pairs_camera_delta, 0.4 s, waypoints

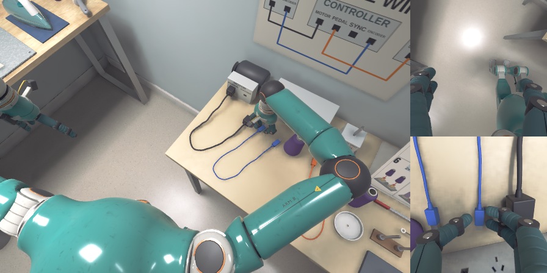R 221 -36 869, 10 40 91, -64 -67 37, 20, tips 0 -19 144, 12 18 146, -12 18 146. L -462 -22 660, 6 43 90, 97 19 -15, 126, tips 0 75 145, 12 -74 147, -12 -74 147. Base. Camera 807, -6 -43 -90

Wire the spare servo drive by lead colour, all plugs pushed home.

R: position x=+0 y=+3 z=+5 rotation rx=+0.0 ry=+0.0 rz=+0.0 grip=+4 thumb thumb_x=+0 thumb_y=-3 thumb_z=+1 index index_x=+0 index_y=+2 index_z=+0 middle middle_x=+0 middle_y=+2 middle_z=+0 | base forward=+0 left=+0 turn_left=+0.0
